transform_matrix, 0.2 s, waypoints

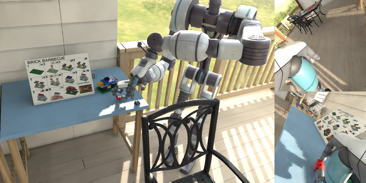R 442 -417 809, 15 -27 -95, 48 -82 31, 14, tips 24 33 133, 26 80 135, 9 54 85. L 682 -127 1126, 0 0 -100, -100 0 0, 119, tips 21 13 152, 30 -130 154, 6 -130 154. Base. Camera 1585 393 1803, -72 -42 -56, -54 84 7
right matrix: 0.865 0.480 0.145 0.442 0.502 -0.821 -0.274 -0.417 -0.012 0.310 -0.951 0.809; gripper: 0.014; thumb: 0.024 0.033 0.133; index: 0.026 0.080 0.135; middle: 0.009 0.054 0.085
left matrix: 0.001 -1.000 0.000 0.682 -1.000 -0.001 0.001 -0.127 -0.001 0.000 -1.000 1.126; gripper: 0.119; thumb: 0.021 0.013 0.152; index: 0.030 -0.130 0.154; middle: 0.006 -0.130 0.154
base: 0.000 0.000 0.000

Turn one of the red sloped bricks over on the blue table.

right matrix: 0.865 0.481 0.145 0.442 0.502 -0.820 -0.274 -0.417 -0.013 0.310 -0.951 0.819; gripper: 0.000; thumb: 0.024 0.038 0.131; index: 0.027 0.074 0.134; middle: 0.009 0.054 0.082
